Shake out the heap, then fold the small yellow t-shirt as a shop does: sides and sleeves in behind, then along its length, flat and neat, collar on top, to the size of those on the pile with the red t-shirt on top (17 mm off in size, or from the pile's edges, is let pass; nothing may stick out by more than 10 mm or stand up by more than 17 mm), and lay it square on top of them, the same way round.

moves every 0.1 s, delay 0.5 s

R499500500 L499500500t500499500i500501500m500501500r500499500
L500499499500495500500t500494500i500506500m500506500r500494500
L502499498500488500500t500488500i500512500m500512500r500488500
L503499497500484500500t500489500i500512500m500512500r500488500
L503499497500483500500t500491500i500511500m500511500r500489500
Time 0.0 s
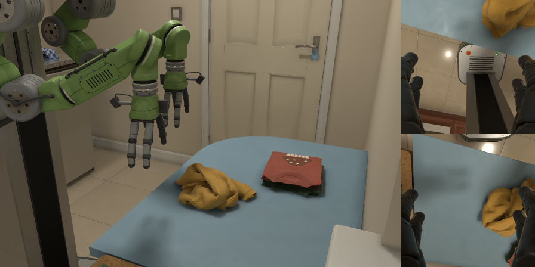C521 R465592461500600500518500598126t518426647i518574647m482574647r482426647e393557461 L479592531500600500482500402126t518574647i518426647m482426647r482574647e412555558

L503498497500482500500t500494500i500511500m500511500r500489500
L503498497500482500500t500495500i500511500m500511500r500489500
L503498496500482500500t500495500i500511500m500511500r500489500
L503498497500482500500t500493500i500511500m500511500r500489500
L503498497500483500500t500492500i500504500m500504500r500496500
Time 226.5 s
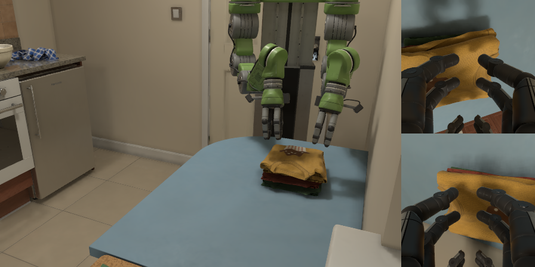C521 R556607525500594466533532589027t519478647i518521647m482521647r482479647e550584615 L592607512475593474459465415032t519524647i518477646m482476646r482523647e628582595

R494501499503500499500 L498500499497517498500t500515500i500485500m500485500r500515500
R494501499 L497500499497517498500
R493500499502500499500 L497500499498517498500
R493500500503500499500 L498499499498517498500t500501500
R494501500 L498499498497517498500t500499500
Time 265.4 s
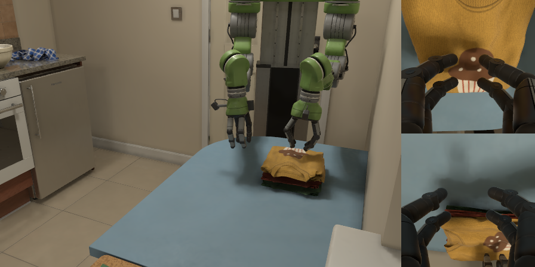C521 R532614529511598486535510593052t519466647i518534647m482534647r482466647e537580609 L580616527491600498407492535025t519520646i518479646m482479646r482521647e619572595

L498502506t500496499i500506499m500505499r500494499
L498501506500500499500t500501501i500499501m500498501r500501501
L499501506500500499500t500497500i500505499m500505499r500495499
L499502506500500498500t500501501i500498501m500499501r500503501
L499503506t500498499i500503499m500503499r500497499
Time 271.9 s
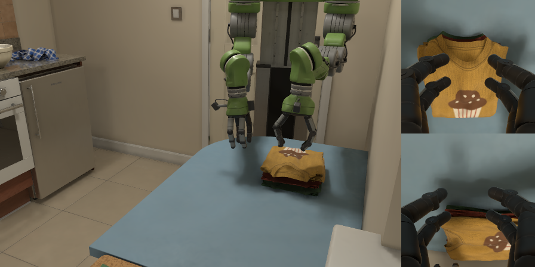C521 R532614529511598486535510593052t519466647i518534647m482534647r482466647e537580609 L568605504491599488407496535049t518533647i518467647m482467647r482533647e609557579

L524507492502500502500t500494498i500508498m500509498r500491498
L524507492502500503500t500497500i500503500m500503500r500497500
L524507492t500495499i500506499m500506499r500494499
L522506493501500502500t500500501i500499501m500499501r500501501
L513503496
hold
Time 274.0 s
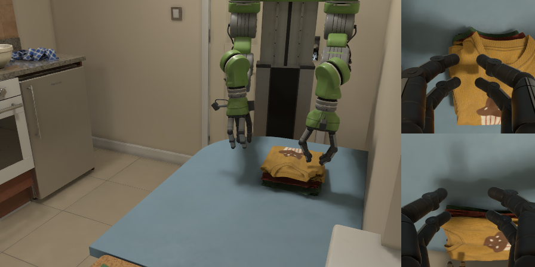C521 R532614529511598486535510593052t519466647i518534647m482534647r482466647e537580609 L585616499491599493407494535019t518517647i518482647m482483647r482517647e618561575

L499512502
L500502502
L500485502
L501472504
L506476513501500500500
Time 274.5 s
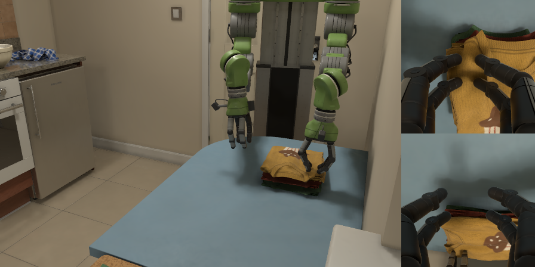C521 R532614529511598486535510593052t519466647i518534647m482534647r482466647e537580609 L585625499492599494407494535016t518516646i518484647m482484647r482516646e617565576

L512490525502500499500
L515498531502500499500
L514501530503500499500
L508508519
L502516508
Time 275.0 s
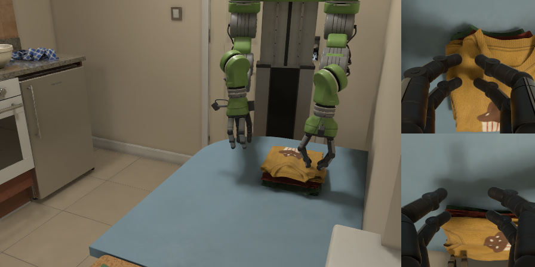C521 R532614529511598486535510593052t519466647i518534647m482534647r482466647e537580609 L585618500492599493407494535016t518516646i518484647m482484647r482516647e617563576

L498521502
L498520502
L499512502
L500501502
L500485502
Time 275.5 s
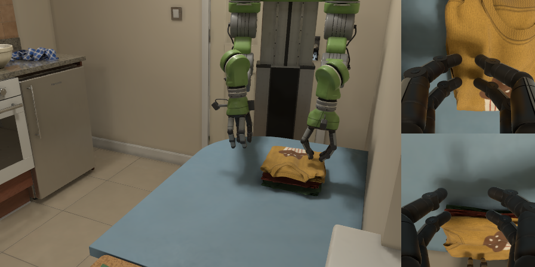C521 R532614529511598486535510593052t519466647i518534647m482534647r482466647e537580609 L590619512492600496406494535016t518516646i518484647m482484647r482516647e621570586

L501472504
L506476513
L510490525501500499500
L513498532
L512500531
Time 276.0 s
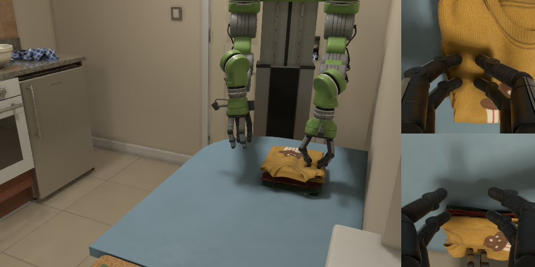C521 R532614529511598486535510593052t519466647i518534647m482534647r482466647e537580609 L589623512493600497406494535016t518516646i518484647m482484646r482516647e621572586

L507509520501500500500
L501517508
L498522502
L498520501
L499512502
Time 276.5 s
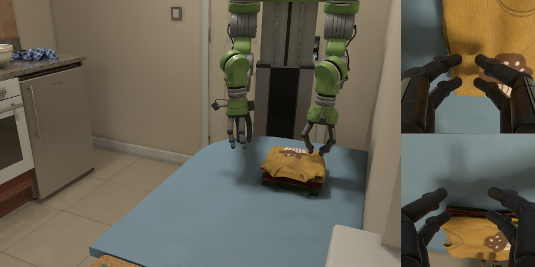C521 R532614529511598486535510593052t519466647i518534647m482534647r482466647e537580609 L593617522493600497406495535016t518516646i518484647m482484647r482516647e623573593

L500501502
L500485502
L498471500
L488475497499500499500
L478488496498500497500
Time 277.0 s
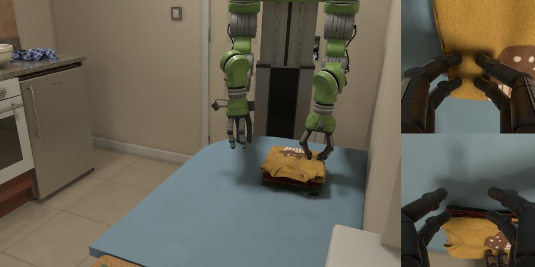C521 R532614529511598486535510593052t519466647i518534647m482534647r482466647e537580609 L593626526494600498406495535015t518516646i518485646m482484646r482516646e625578598

L472497495498500497500
L472499495498500497500
L480508496
Re500501499 L488516497499500499500e493502497
L493521498
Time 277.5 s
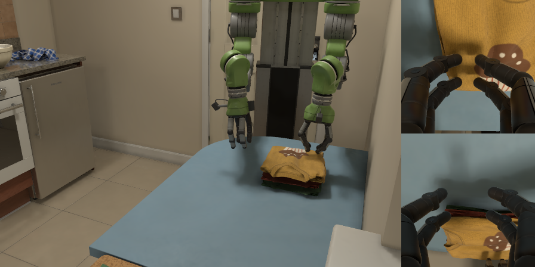C521 R532614529511598486535510593052t519466647i518534647m482534647r482466647e537580609 L588617524495600497406497535016t518516646i518484647m482484647r482516647e622573595

L494519499499500500500
L497512500
L499501500499500500500
L501487501
L500475499
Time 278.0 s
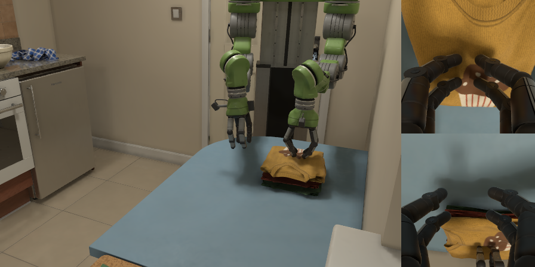C521 R532614529511598486535510593052t519466647i518534647m482534647r482466647e537580609 L579622522499600495406501535016t518516646i518484647m482484647r482516647e616572592

L497478492
L495491486
L497505489
L499514496
L500518501
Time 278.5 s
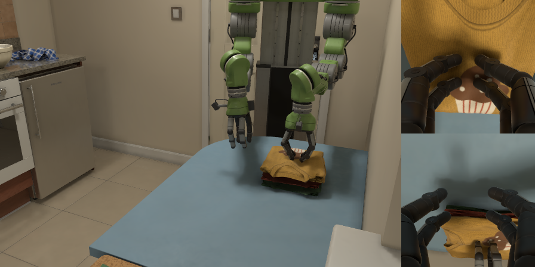C521 R532614529511598486535510593052t519466647i518534647m482534647r482466647e537580609 L578621521499600494406501535015t518516646i518484647m482484647r482516646e615571592

L501516502
L501510502
L501502501
L501488501
L500475498
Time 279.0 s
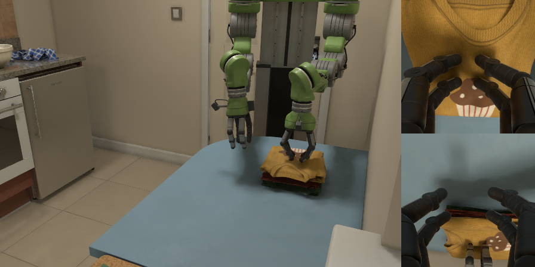C521 R532614529511598486535510593052t519466647i518534647m482534647r482466647e537580609 L576624517500600495406501535016t518516646i518484647m482484647r482516647e613570588

L494478485499500500500
L489491473498500500500
L491505479
L497513492499500501500
L500518500
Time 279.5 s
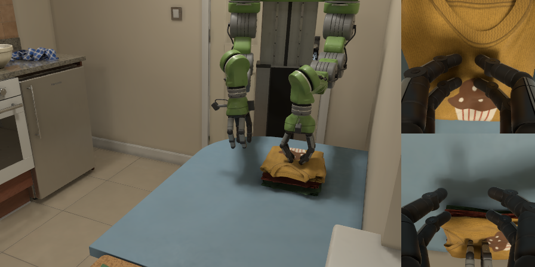C521 R532614529511598486535510593052t519466647i518534647m482534647r482466647e537580609 L576621516499600494406501535016t518516646i518484647m482484647r482516647e613569588

L501516501
L501510502
L501502501
L501488501
L502476501
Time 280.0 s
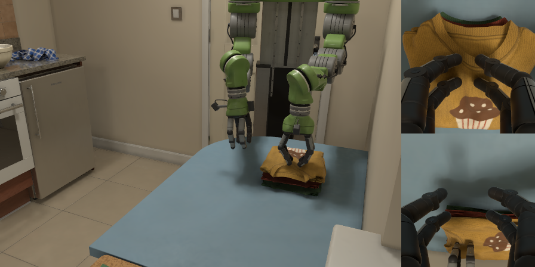C521 R532614529511598486535510593052t519466647i518534647m482534647r482466647e537580609 L573623508499600493406501535016t518516646i518484647m482484647r482516647e610565581

L501478501
hold
hold
hold
hold
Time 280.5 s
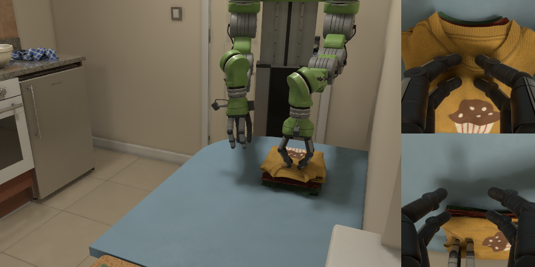C521 R532614529511598486535510593052t519466647i518534647m482534647r482466647e537580609 L572621508499600493406501535016t518516646i518484647m482484647r482516647e610564581

L498499493
L495500486
L496506489
L499514497
L501517501
L501516502
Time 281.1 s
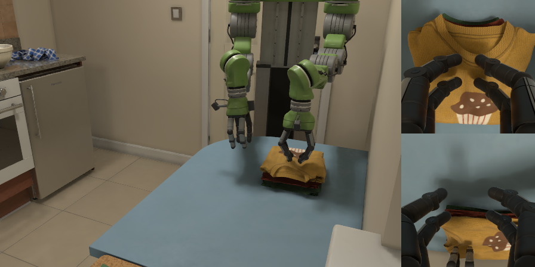C521 R532614529511598486535510593052t519466647i518534647m482534647r482466647e537580609 L573618508499600493406501535016t518516646i518484647m482484647r482516647e610563581

L501510502
L501501502
L502488502
L502474501t500503500i500497500m500497500r500504501
L500470499499500501500t500509500i500491500m500492500r500510500
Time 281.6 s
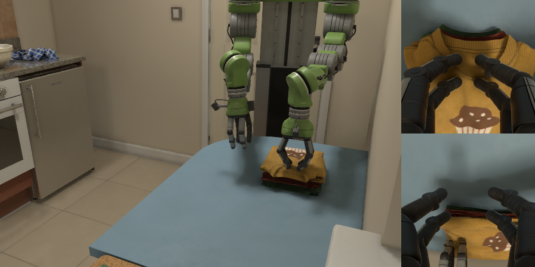C521 R532614529511598486535510593052t519466647i518534647m482534647r482466647e537580609 L571624504499600493406501535016t518516646i518484647m482484647r482516647e608562577

L498474497498500503500t500514500i500486500m500486500r500514500
L497477497498500503500t500514500i500485500m500486500r500514500
L497478497498500503500
L497479496498500503500
L497481496498500503500
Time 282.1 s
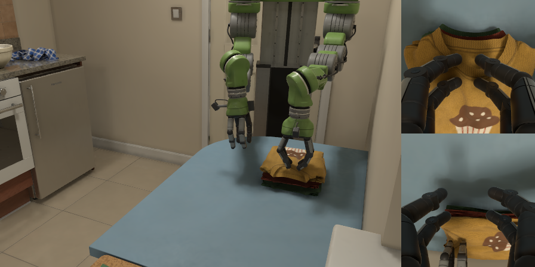C521 R532614529511598486535510593052t519466647i518534647m482534647r482466647e537580609 L571619504498600493406501535018t518517646i518483647m482483647r482517647e608559577

L499487498m500499500
hold
L501499501500500501500
hold
hold
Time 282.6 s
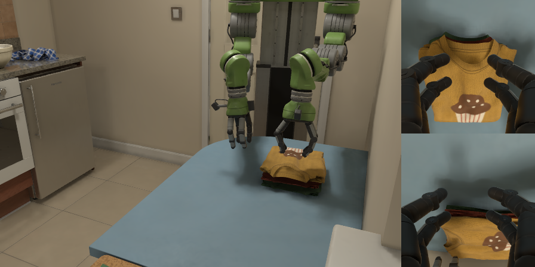C521 R532614529511598486535510593052t519466647i518534647m482534647r482466647e537580609 L569608501493599489406497535050t518533647i518467647m482468647r482532647e608555577

L503503506500500499500t500497500i500503500m500503500r500497500
L506507510501500498500t500492500i500509500m500509500r500491500
L507510512502500497500t500488500i500512500m500512500r500488500
L506509511t500488500i500512500m500512500r500488500
L506509511502500498500t500499499i500503499m500503499r500497499
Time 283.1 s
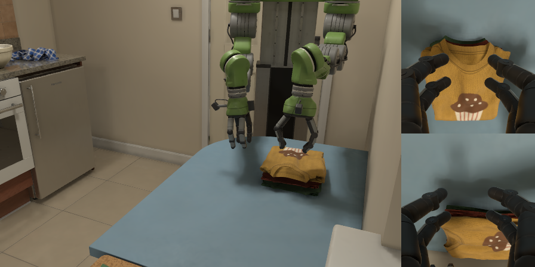C521 R532614529511598486535510593052t519466647i518534647m482534647r482466647e537580609 L568606501491599488406496535050t518533647i518467647m482467647r482533647e609555576

L507509511502500497500t500495499i500509498m500509498r500491498
L507509512502500497500t500496500i500504500m500504500r500496500
L507509512501500498500t500497500i500504499m500504499r500496499
L506509511501500498500t500494498i500509497m500509497r500491497
L506510511502500497500t500501500i500499500m500499500r500501500
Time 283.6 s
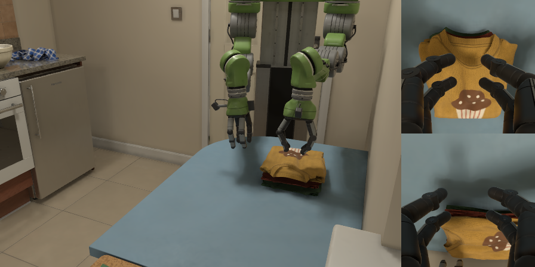C521 R532614529511598486535510593052t519466647i518534647m482534647r482466647e537580609 L571610505495599490406498535026t518520647i518478647m482479647r482521647e609559580

L506509511502500497500t500497499i500504499m500504499r500496499
L506509511502500498500t500502501i500497502m500496502r500503502
L504510508t500500501i500501500m500501500r500499500
L502512505t500496499i500507498m500507498r500493498
L501513504t500501501i500500501m500499501r500500501
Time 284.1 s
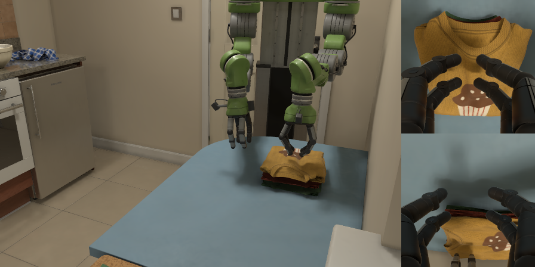C521 R532614529511598486535510593052t519466647i518534647m482534647r482466647e537580609 L574614510499600493406501535017t518517646i518484645m482485645r482515645e610563583

L501512503t500496499i500505499m500505499r500495499
L501512503t500502501i500495502m500494502r500506502
L501512503
L501508503
hold
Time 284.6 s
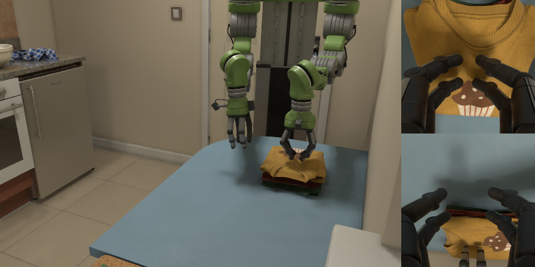C521 R532614529511598486535510593052t519466647i518534647m482534647r482466647e537580609 L576621514502600495406503535010t518514645i518488644m482489644r482511644e611567585

L501502502t500502501r500505502
hold
Lm500498501r500506502
Lr500507502
hold
